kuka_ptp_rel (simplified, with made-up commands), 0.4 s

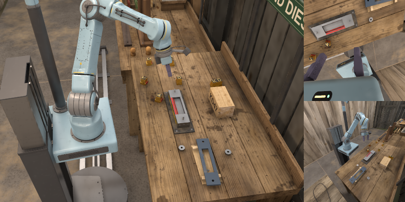R joints -72 42 -112 115 16 78 117, 439 -43 300, 20 -25 -95, -19 -96 22, 72. Torso joints 509. Base. Camera 124 -1008 1084, 18 71 -68, 97 -24 0

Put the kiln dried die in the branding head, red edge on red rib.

PTP_REL {A1 0.05, A2 -0.01, A3 0.04, A4 -0.02, A5 0.01, A6 -0.01, A7 0.00}
SET_base({forward 0.0, left 0.0, turn_left 2.46})
